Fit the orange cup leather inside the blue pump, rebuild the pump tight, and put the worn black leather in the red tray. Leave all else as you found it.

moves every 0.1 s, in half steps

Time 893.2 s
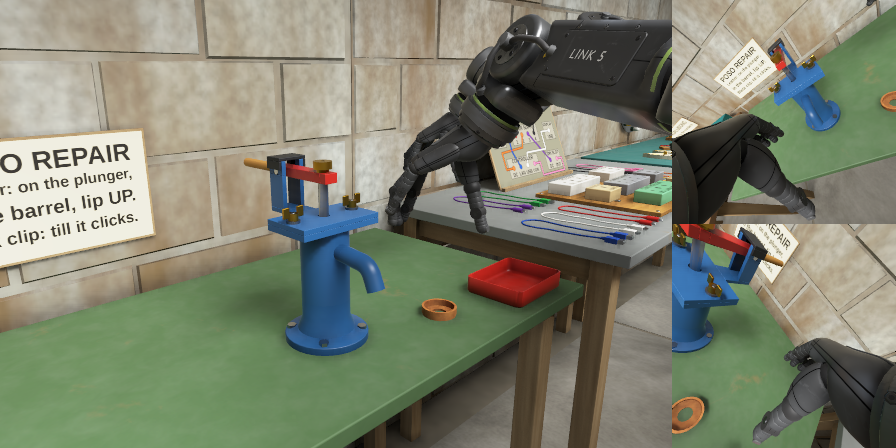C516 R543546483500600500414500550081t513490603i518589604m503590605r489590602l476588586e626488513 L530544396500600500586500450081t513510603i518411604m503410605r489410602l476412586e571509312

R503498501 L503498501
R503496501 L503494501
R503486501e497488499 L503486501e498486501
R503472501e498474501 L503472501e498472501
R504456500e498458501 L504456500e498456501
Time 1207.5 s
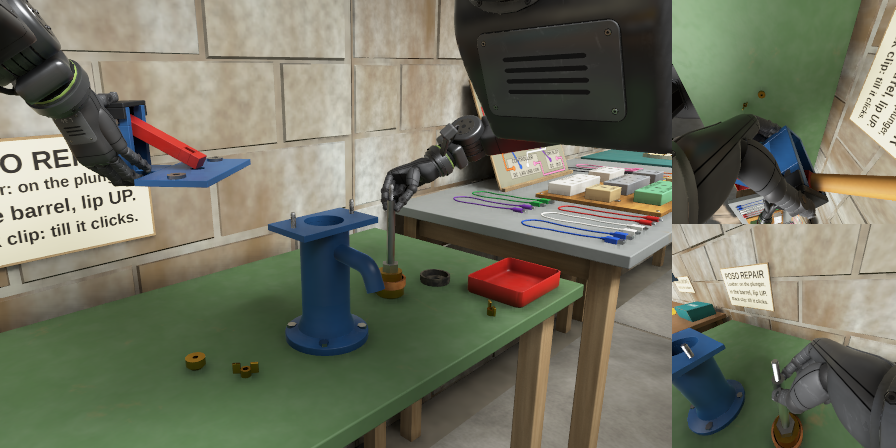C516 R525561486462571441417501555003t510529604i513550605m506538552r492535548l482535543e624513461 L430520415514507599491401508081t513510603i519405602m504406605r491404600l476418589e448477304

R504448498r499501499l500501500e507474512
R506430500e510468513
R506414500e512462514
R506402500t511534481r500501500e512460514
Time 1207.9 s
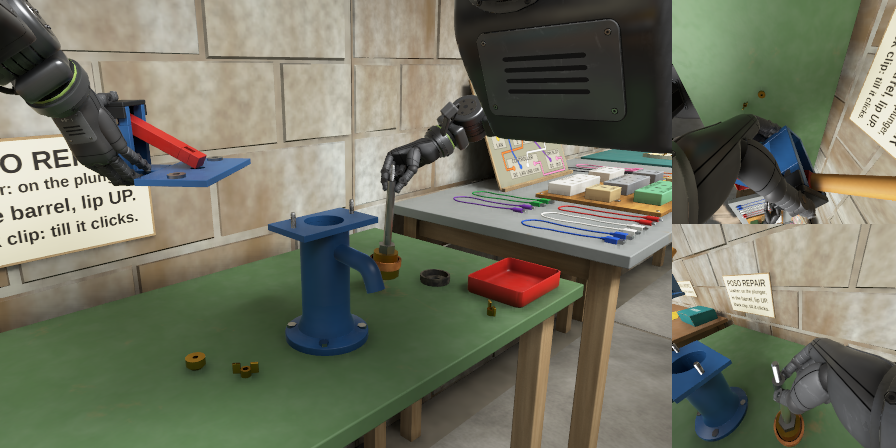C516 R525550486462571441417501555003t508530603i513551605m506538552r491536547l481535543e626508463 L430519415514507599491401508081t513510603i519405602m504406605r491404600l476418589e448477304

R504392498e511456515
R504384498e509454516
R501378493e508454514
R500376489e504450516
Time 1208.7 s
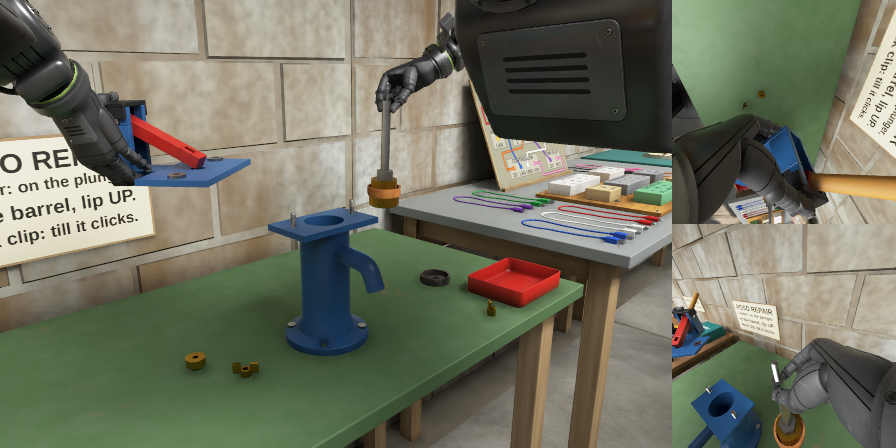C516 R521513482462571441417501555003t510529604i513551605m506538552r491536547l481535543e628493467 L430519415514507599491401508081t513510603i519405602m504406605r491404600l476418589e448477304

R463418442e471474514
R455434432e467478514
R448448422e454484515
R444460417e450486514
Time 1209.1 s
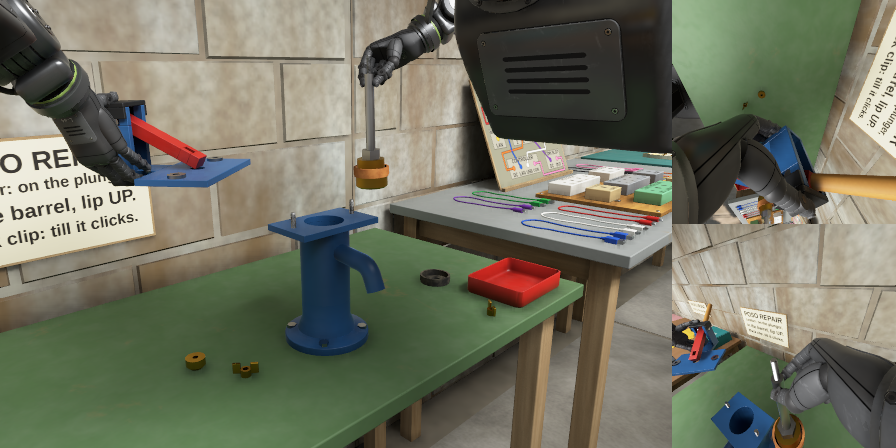C516 R512503471462571441417501555003t512529604i513551605m506538552r491536547l481535543e623489470 L430519415514507599491401508081t513510603i519405602m504406605r491404600l476418589e448477304

R443474415e449492512
R443486415e442494511
R448496420e443498508
R452502425e442498507
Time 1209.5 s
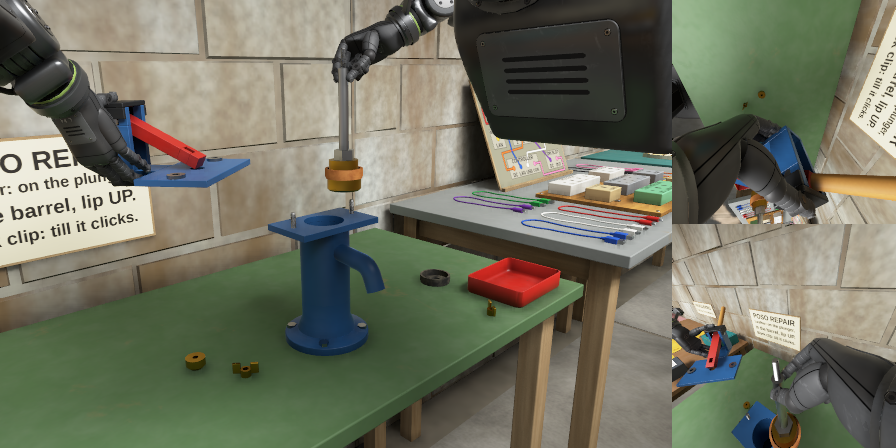C516 R502502457462571441417501555003t513529604i513551605m506538552r491536547l481535543e614487472 L430519415514507599491401508081t513510603i519405602m504406605r491404600l476418589e448477304

R461506436e450504503
R470510448e455508501
R479514459e465512499
R485514469e471510499
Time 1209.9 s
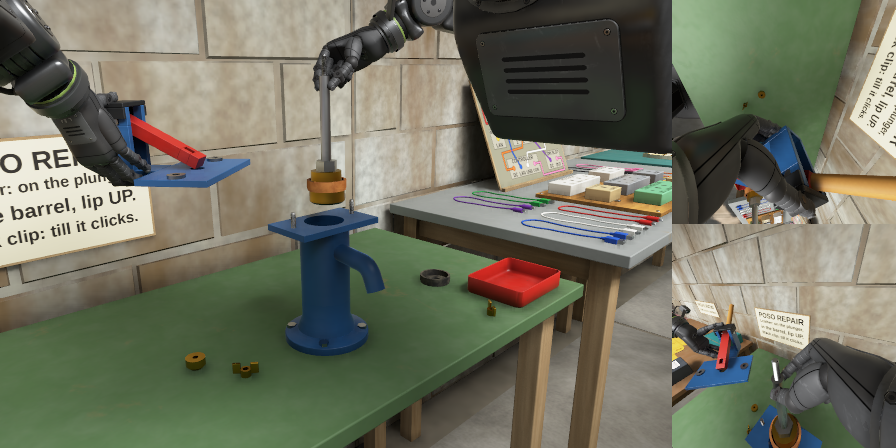C516 R495505448462571441417501555003t513529604i513551605m506538552r491536547l481535543e607488472 L430519415514507599491401508081t513510603i519405602m504406605r491404600l476418589e448477304

R492510480e480506499
R497506486e487506499
R503504492e493508499
R505502496e496504500
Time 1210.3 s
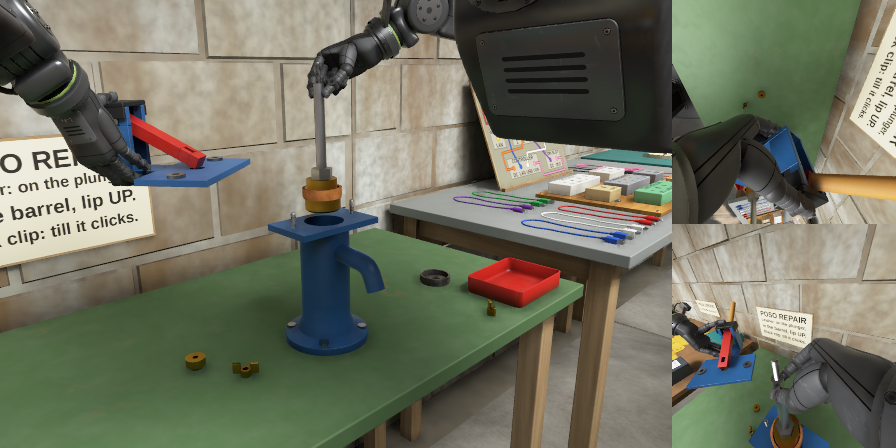C516 R494508446461571441417500555003t513529604i513551605m506538552r491536547l481535543e605490472 L430519415514507599491401508081t513510603i519405602m504406605r491404600l476418589e448477304

R507500497e496502500
Re496500500
hold
hold
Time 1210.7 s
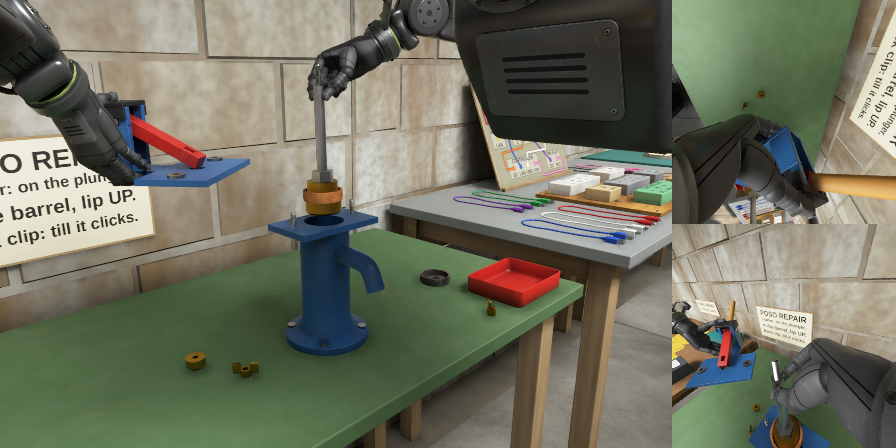C516 R494508446461571441417500555003t513529604i513551605m506538552r491536547l481535543e605490472 L430519415514507599491401508081t513510603i519405602m504406605r491404600l476418589e448477304

hold
hold
hold
hold
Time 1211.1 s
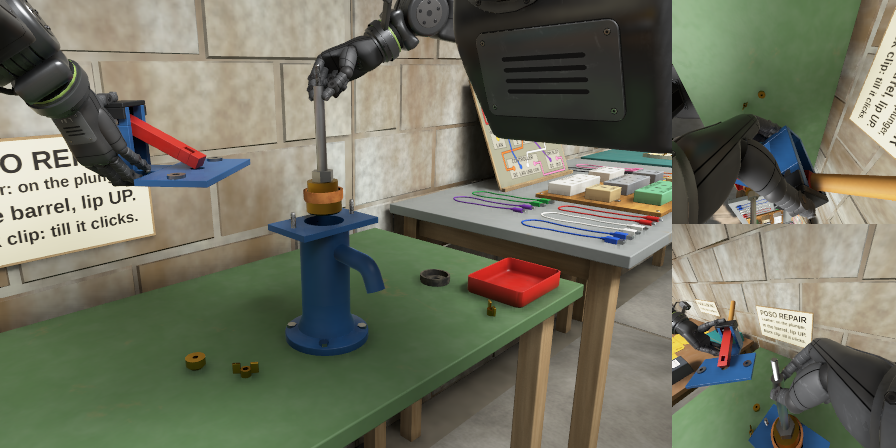C516 R494508446461571441417500555003t513529604i513551605m506538552r491536547l481535543e605490472 L430520415514507599491401508081t513510603i519405602m504406605r491404600l476418589e448477304

R507492497
hold
hold
hold
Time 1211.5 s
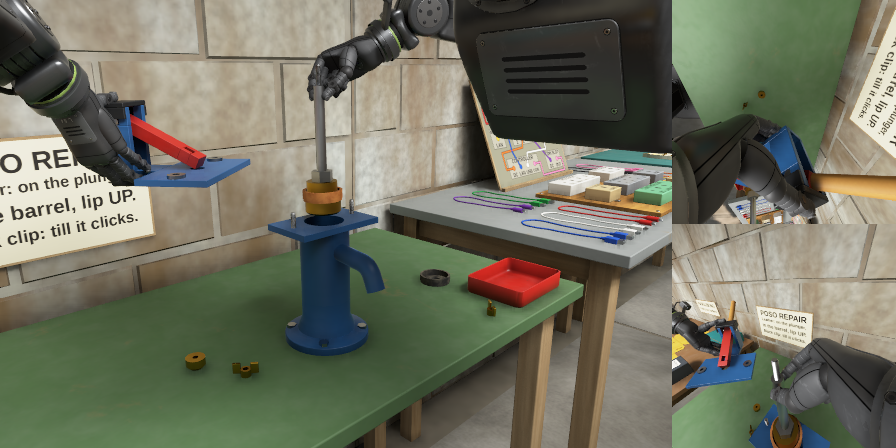C516 R494508446461571441417500555003t513529604i513551605m506538552r491536547l481535543e605490472 L430519415514507599491401508081t513510603i519405602m504406605r491404600l476418589e448477304

hold
hold
hold
hold
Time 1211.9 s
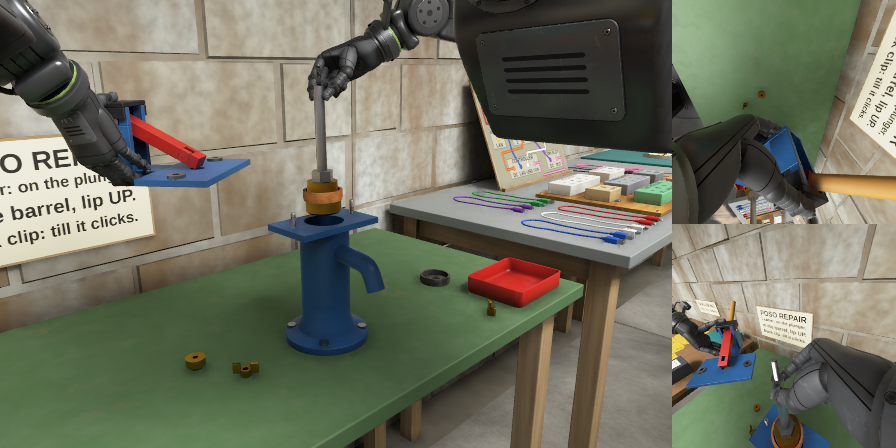C516 R494508446461571441417500555003t513529604i513551605m506538552r491536547l481535543e605490472 L430519415514507599491401508081t513510603i519405602m504406605r491404600l476418589e448477304

hold
hold
hold
hold
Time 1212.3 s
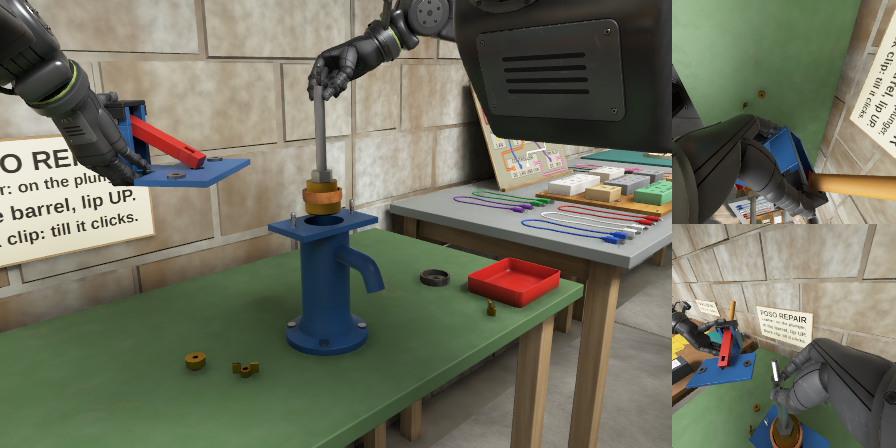C516 R494508446461571441417500555003t513529604i513551605m506538552r491536547l481535543e605490472 L430519415514507599491401508081t513510603i519405602m504406605r491404600l476418589e448477304

hold
hold
hold
hold
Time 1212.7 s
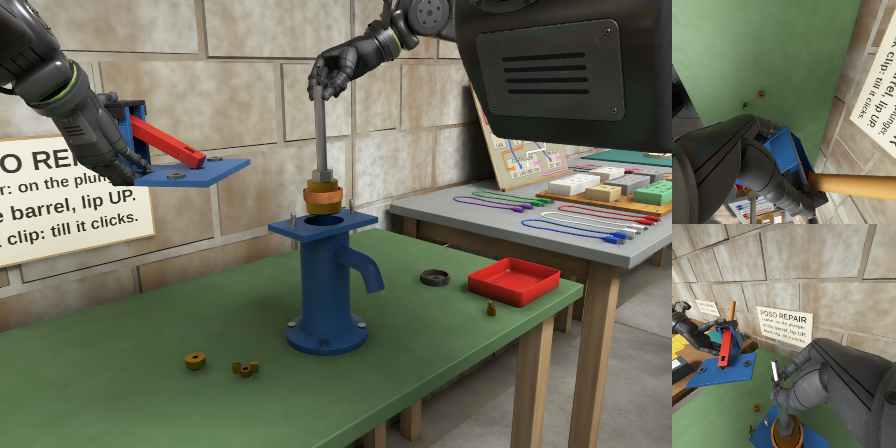C516 R494508446461571441417500555003t513529604i513551605m506538552r491536547l481535543e605490472 L430519415514507599491401508081t513510603i519405602m504406605r491404600l476418589e448477304

hold
R508494499
R508496499
R508498499
